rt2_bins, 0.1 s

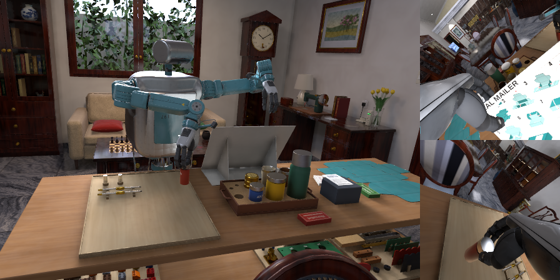R 585 -140 980, 0 0 -100, 59 -81 0, 30, tips 14 25 124, 25 70 125, 6 70 125. L 468 360 1152, 0 0 -100, -98 18 0, 51, tips 15 -14 125, 24 -80 125, 6 -79 125. Base. Camera 1546 -619 1391, -82 50 -28, 51 86 6

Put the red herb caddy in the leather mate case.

0 128 128 128 128 128 128 215 128 128 128 128 128 128 128 128 128 128 128 128 128 128 128 119 128 128 128 128 128 128 128 128 128 129 131 128
